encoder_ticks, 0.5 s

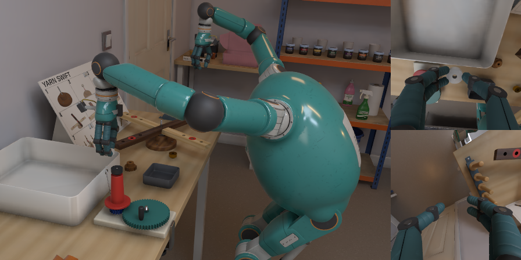R joints 151 96 -89 107 120 -109 -19, 419 -320 237, 1 0 -100, 41 91 1, 42, tips 0 -30 145, 12 29 147, -12 29 147. L joints 127 98 -85 89 -74 101 -66, 500 445 147, 0 0 -100, 8 -100 0, 23, tips 0 20 145, 12 -20 146, -12 -20 146. Torso joints 361. Base. Camera 43 1339 617, 21 -90 -38, -97 -25 6
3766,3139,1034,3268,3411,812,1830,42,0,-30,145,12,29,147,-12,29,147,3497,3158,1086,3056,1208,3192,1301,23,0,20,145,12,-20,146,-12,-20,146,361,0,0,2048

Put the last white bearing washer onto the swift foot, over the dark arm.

3766,3139,1034,3268,3411,812,1830,42,0,-29,145,12,29,147,-12,29,147,3497,3158,1086,3056,1207,3192,1301,8,0,7,140,12,-11,143,-12,-9,142,361,-14,-83,2048
